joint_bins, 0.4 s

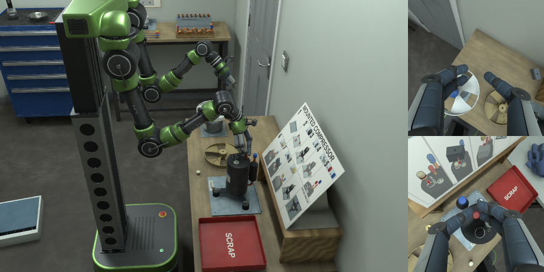R joints 3 6 123 10 -93 114, 550 -286 1063, 27 -46 -85, -59 -78 23, 7, tips 0 -13 145, 12 10 146, -12 12 147. L joints -4 4 134 20 -91 118, 543 192 1119, 47 24 -85, 46 -89 0, 29, tips 0 23 146, 12 -22 146, -12 -22 147. Torso joints 711. Base. Camera 284 -1480 2017, 6 81 -59, 100 -7 1

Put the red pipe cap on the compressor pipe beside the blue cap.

128 125 125 128 133 127 0 128 129 128 128 127 128 128 127 127 128 128 128 128 128 128 59 128 128 128 128 128 128 128 128 128 128 128 128 128
